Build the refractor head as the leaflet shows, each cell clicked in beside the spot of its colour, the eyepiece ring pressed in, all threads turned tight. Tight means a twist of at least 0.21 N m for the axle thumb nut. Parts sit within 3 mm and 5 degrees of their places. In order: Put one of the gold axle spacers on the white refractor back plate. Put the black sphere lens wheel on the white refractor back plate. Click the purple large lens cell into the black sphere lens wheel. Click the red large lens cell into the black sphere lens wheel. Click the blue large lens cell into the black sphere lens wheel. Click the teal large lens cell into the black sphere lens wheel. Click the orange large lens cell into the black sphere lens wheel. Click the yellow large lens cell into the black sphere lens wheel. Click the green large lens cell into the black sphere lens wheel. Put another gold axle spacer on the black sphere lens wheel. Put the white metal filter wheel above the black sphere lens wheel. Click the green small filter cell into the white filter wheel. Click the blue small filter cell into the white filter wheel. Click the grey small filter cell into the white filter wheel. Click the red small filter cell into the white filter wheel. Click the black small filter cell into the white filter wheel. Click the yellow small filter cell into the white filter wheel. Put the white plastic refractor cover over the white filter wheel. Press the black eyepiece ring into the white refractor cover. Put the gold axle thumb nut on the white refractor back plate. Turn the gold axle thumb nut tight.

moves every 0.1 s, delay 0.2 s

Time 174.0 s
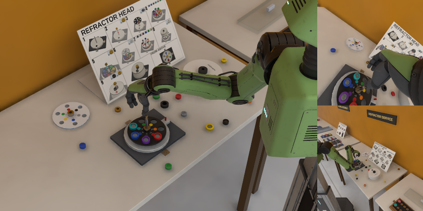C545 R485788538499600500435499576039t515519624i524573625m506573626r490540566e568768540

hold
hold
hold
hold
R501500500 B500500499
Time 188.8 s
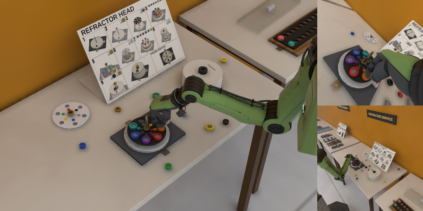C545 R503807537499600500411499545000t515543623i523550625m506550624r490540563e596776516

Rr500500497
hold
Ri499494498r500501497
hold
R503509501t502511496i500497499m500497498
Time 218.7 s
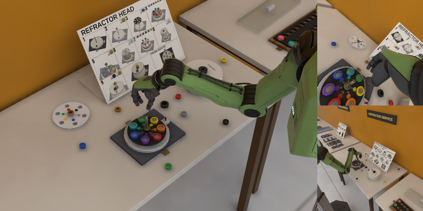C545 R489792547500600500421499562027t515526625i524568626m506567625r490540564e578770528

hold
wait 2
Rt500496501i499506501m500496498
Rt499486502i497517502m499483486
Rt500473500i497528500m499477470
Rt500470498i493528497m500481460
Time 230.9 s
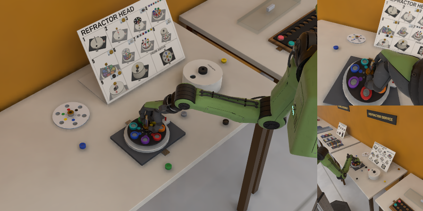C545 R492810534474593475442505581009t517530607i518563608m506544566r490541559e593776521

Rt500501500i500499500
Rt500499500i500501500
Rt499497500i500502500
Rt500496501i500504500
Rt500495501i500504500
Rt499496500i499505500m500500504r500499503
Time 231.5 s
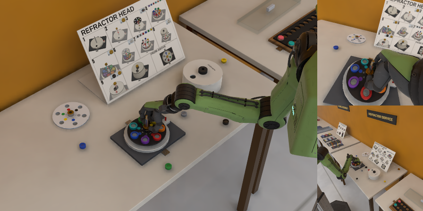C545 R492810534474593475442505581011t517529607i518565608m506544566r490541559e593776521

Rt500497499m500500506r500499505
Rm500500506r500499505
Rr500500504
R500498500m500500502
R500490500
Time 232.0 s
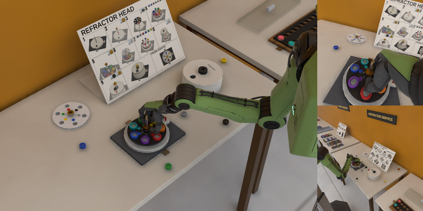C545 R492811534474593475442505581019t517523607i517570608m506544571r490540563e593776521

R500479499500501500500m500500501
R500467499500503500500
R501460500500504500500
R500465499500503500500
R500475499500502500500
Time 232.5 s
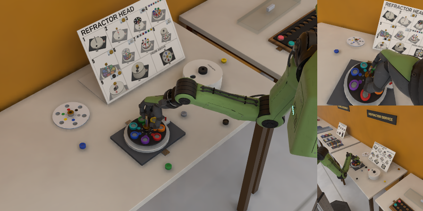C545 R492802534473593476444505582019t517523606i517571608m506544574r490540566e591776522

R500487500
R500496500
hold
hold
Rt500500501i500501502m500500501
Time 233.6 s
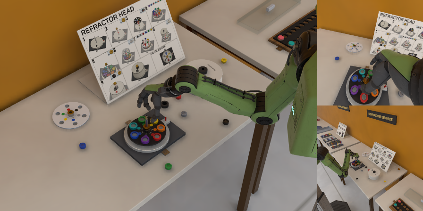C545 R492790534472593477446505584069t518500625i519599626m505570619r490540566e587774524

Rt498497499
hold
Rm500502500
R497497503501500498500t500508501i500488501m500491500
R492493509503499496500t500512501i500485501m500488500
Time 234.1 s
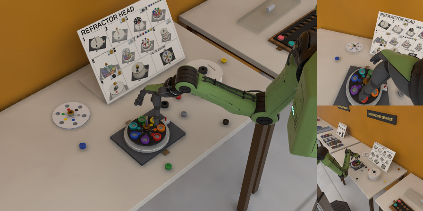C545 R492790534472593477446505584096t515488623i524606624m506606625r490540566e587774524

R483492517505497494500t500512501i500487500m500488500
R475495527507495492500t500513500i500488500m500488500
R471497533509493491500t500513500i500487500m500488500
R470498535509491492500t500512500i500487500m500488500
R471498534509489492500t500512500i500489500m500488500
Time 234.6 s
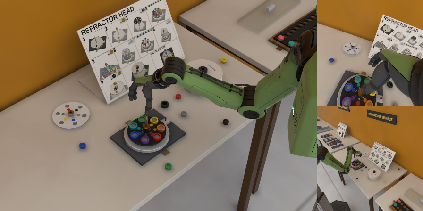C545 R484788543483597484442504581068t515505624i524586625m506589625r490540566e577770526

R472498532510488493500t500511500i500495500m500490500
R473499531508489495500t500503500i500496500m500495500
R474500532506492496500t500502500m500497500
R477499529504496498500i500499500
R484499522t500506499i500497499m500497499r500500499
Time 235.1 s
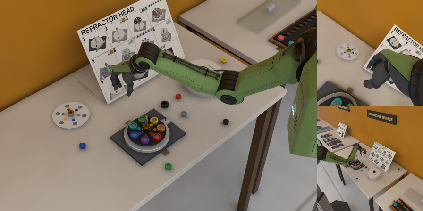C545 R469788561499600497428501569040t515519624i524573625m506574625r490540566e559759531

R491499513t500501500i500499500m500499500r500500501
R497499506t500505500i500498500m500497500r500500499
Rt500499500i500502500m500501500r500500501
R501500500i500502500
hold
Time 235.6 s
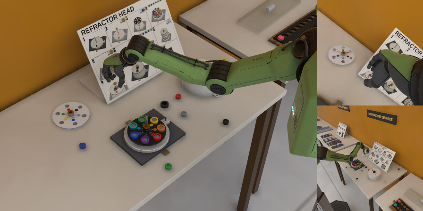C545 R462787570500600500426500567033t515523624i524570625m506571625r490540565e551750533

B504500501
B516500505
B531500512
B544501522
R493504499 B552502526
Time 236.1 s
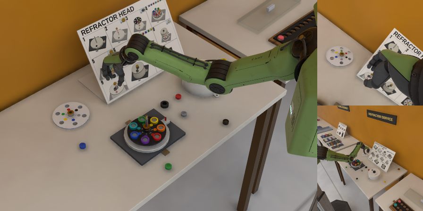C545 R460787571499600500427499568036t515521624i524572625m506572625r490540566e549751534

B553502524
B547502520
B535502516
R505497501 B520502511
hold
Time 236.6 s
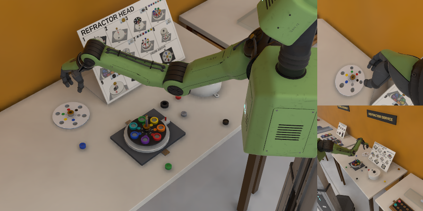C545 R424788562500600500422500563036t515521624i524573625m506573625r490540566e518750532

hold
hold
hold
hold
hold
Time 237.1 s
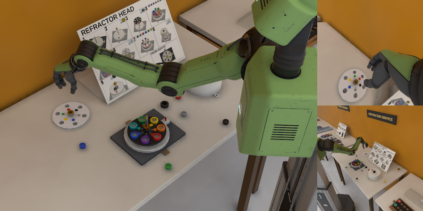C545 R421787560500600500421500562036t515521624i524573625m506573625r490540566e512751531

hold
hold
R501508500 B500500500
R500518500500499500500
R500529500500498500500
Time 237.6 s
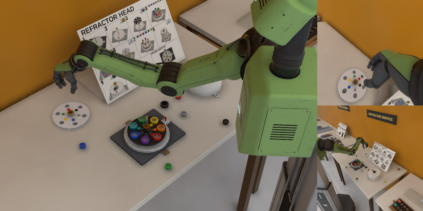C545 R421788561499600500421500562036t515521624i524573625m506573625r490540566e512751531

R500534501500498500500
R501531501500498500500
R501524500500498500500
R501516499
R500508500
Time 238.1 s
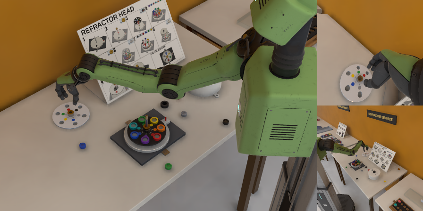C545 R421803561500600500419500559036t515521624i524573625m506573625r490540566e513752530

R500503500
R500501500
hold
hold
hold
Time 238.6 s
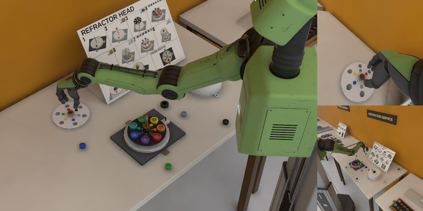C545 R421807561500600500419500558036t515521624i524573625m506573625r490540566e513752529

R499509498500498500500
R498518497500497500500
R498520497500497500500
R499518499500498500500
R499513500500498500500
R500508500
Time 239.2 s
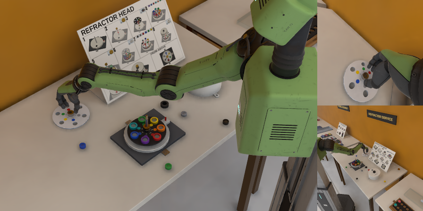C545 R420813560500600500417500556036t515521624i524573625m506573625r490540566e511751528

R500504500
hold
hold
hold
Rt500504500i500496500m500496500
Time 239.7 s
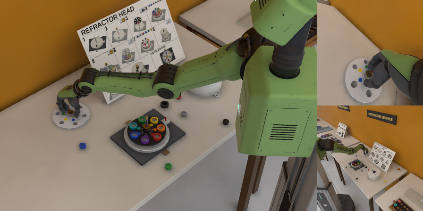C545 R420817560500600500416500554036t515521624i524573625m506573625r490540566e509750527

hold
Rt500504500i500496500m500496500
Rt500503500i500496500m500496500
Rt500503500i500496500m500496500
Rt500503500i500496500m500496500
Rt500503500i500496500m500496500
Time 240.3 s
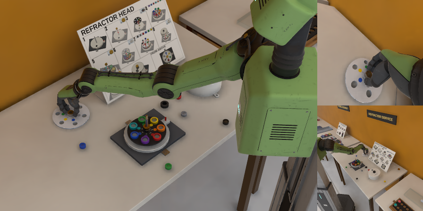C545 R420817560500600500416500554027t515525624i524568625m506568625r490540566e509750527

Rt500503500i500496500m500496500
Rt500499500i500496500m500496500
Rt499500500i499500500m500501500
Rt500507498i499498499m500498499r500500499
Rt501514496i499495498m500496498r500500497
Rt502518495i499492498m500493497
Rr500500497
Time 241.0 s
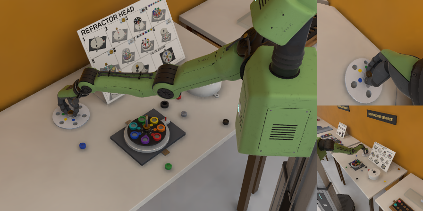C545 R420817560500600500416500554020t515527624i523562625m506562625r490540566e509750527

R500494500r500500497
R500484499500501500500t502512497m500494498r500500497
R500471500500503500500t501509498i499493498m500495499r500500497
R500458500500504500500r500501497
R501450499500504500500t501512497m500495498
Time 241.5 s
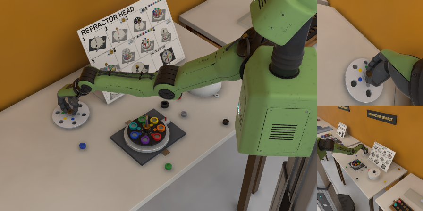C545 R420814560500600500416500555016t515530624i523563626m506562625r490541561e510751528

R504447498500504500500t501514496i499492497m500494497r500501497
R513451495500504500500t501516495m500493497
R526458490500505500500r500501498
R539471485500506500500
R547486482500506500500r500501499
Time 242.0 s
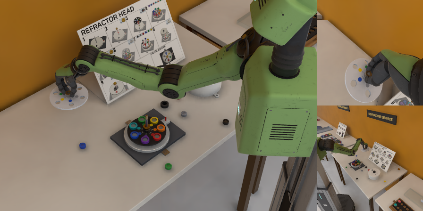C545 R422789559500600500421500561016t516530624i524562625m506561625r490542557e514753531

R551496481500505499500
R551499480499505499500
R551500480499504499500
R551501480500503499500
R552501480500503499500
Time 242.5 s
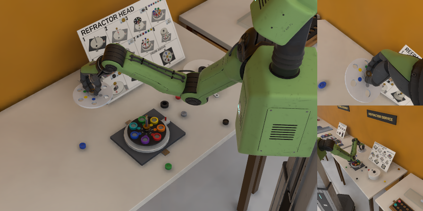C545 R447781550499600500428499569016t516530624i524562625m506561625r490543555e533764534

R552501480
R551501480
R551502480
R545505482500498499500
R535508486500496499500
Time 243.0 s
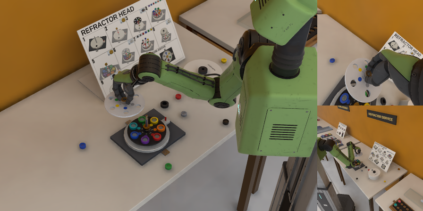C545 R473781541499600501431499572016t516530624i524562625m506561625r490543555e556770538

R522509491500497499500
R509509495499498499500
R501507498
R499504499500499500500
R500501499500499500500
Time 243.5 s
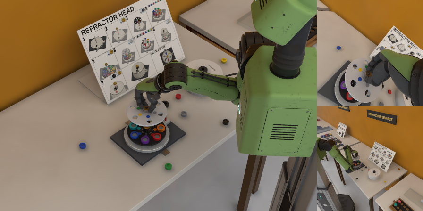C545 R492785534500600500427500569016t516530624i524562625m506561625r490543555e573770539

hold
hold
hold
hold
hold
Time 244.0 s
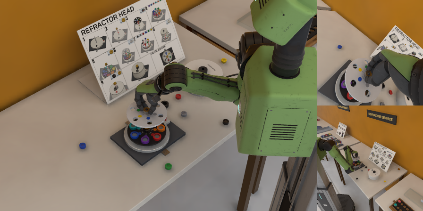C545 R491786534500600500427500568016t516530624i524562625m506561625r490543555e573770539

R500500500
R500502500
R500504500500499500500
R500505500500498500500
R500505500
R501505499500498500500
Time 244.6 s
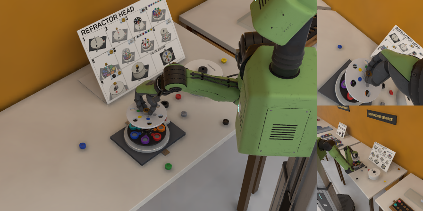C545 R491787534500600500426500567016t516530624i524562625m506561625r490543555e574770539

R500504499
R500504500500498500500
R500505500
R500505499500499500500
R500505499500499500500
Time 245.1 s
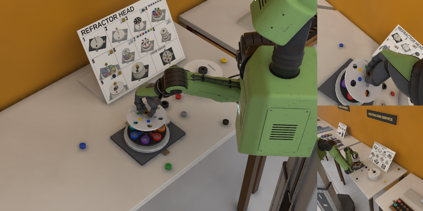C545 R491790534500600500424500565016t516530624i524562625m506561625r490543555e576770539

R500504499500498501500
R500503499
hold
R500500500
hold
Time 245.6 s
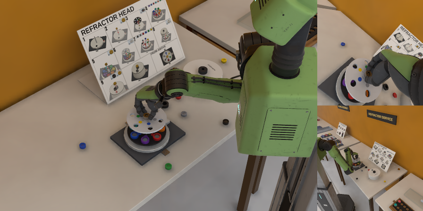C545 R491793534499600500422499563016t516530624i524562625m506561625r490543555e578770539

hold
R500505500500498500500
R500512500500497500500
R500515500500496500500
R500515500500496500500
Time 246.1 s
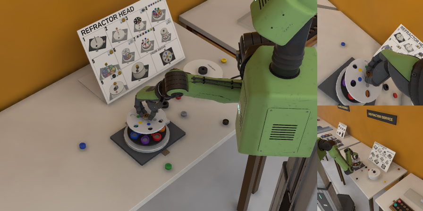C545 R491794534499600501422499562016t516530624i524562625m506561625r490543555e579770539

R500512500500497500500
R500508500500498500500
hold
hold
hold
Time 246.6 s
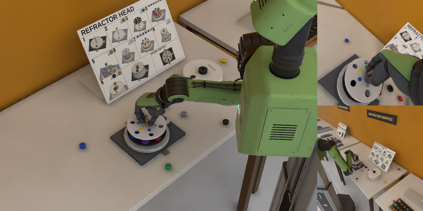C545 R491801534500600500418499557016t516530624i524562625m506561625r490543555e582770538

R500500500t500507498i499496499m500496498
Rt499500500i500499500m500499500
Rt500499500i500502500m500502500
Rt500498500i500503500m500503500
Rt500497500i500504500m500504500
Rt500495500i500505500m500507500r500499503
Rt500497500i500504500r500498506
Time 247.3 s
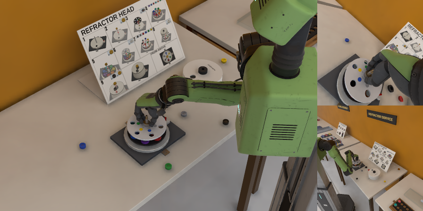C545 R491802534500600500418499557021t515528624i524564625m507563625r490543555e583770538

Rr500498508
hold
Rr500499504
R500495499500501500500
R500485499500504500500r500500502
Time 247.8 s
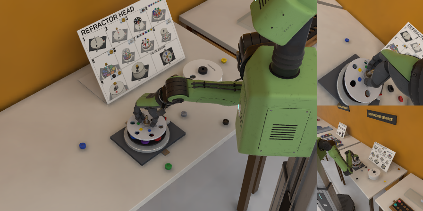C545 R491802534500600500418499557030t515524624i524569625m507570625r490541563e583770538

R499475495
R497468487500500500500
R496472479500495499500
R496485474500489499500
R496496472500485500500
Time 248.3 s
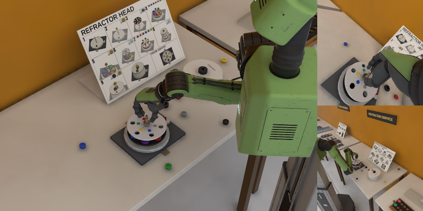C545 R491794533500600500420499560031t515524624i524569625m507570625r490540566e578771537

R495502472500484500500
R496507478500487500500
R498510486500492500500
R500510493500496500500
hold
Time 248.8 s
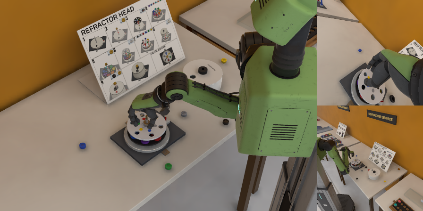C545 R489789518500600500408500539031t515524624i524569625m507570625r490540566e574777523

hold
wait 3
R500500499500500500500
hold
hold
B499500500
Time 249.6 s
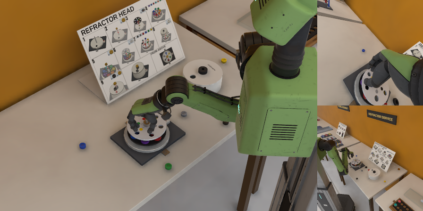C545 R489792516500600500406500535031t515524624i524569625m507570625r490540566e576777521

B490500499
R500500500 B475500497
B461500495
B456500494
B459500495
B470500496
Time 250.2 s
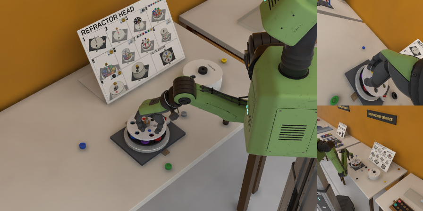C545 R497792517501600500407501536031t515524624i524569625m507570625r490540566e586777521

B486500498
hold
hold
hold
hold
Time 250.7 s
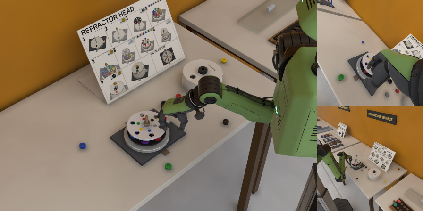C545 R512792517500600500407500537031t515524624i524569625m507570625r490540566e600777520

hold
hold
hold
hold
hold
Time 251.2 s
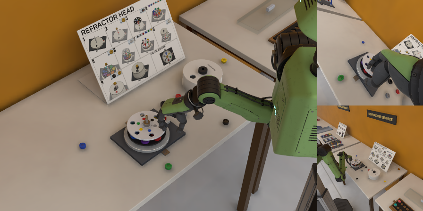C545 R512792517500600500407500537031t515524624i524569625m507570625r490540566e600777520

R500503495500497500500
R498507489500494500500
R497512482500491500500
R497515477500488500500
R497520473500486500500
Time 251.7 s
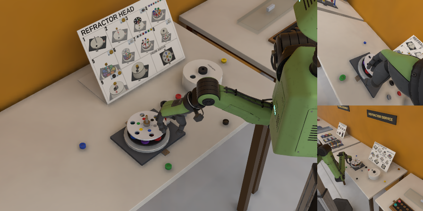C545 R512793515500600500405500533031t515524624i524569625m507570625r490540566e600778517

R497522472500486500500
R497522476500490500500
R498519483500493500500
R499513491
R500508496
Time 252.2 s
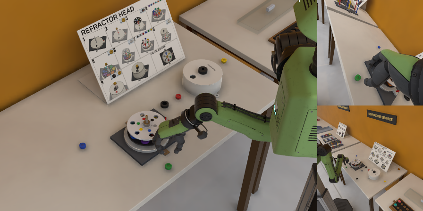C545 R510804502500600500401500510031t515524624i524569625m507570625r490540566e603780501

R500504499500500500500
hold
R499500500
hold
R500500500
hold
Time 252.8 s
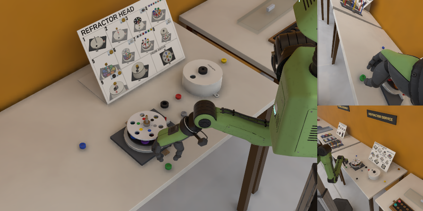C545 R510808500500600500400500507031t515524624i524569625m507570625r490540566e604780498

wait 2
R501509499
R501518499500500501500
R501521499
R501519499500500500500
R500514499
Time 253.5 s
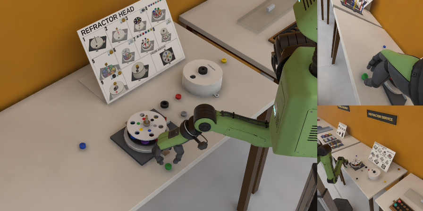C545 R510813500500600500400500507031t515524624i524569625m507570625r490540566e605779498

R500508500
R500504500
hold
hold
hold
